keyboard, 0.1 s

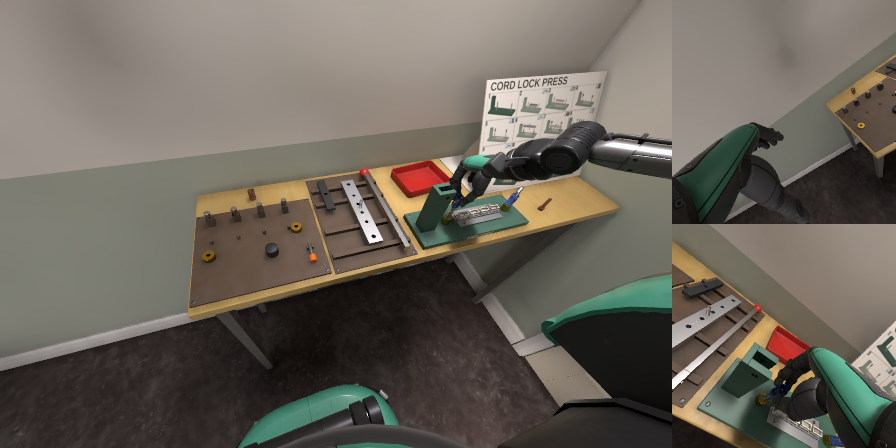R 304 379 404, -1 100 0, -28 0 96, 10, tips 15 35 125, 24 59 126, 6 60 125, -10 42 59, -22 40 54. L -421 110 83, 0 100 0, 31 0 -95, 96, tips 15 12 123, 21 -106 124, 4 -106 125, -13 -107 122, -28 -104 102. Base. Head -18 42. Camera 480, 4 77 64, 100 -5 0

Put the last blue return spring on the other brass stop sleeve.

R> f2 x10
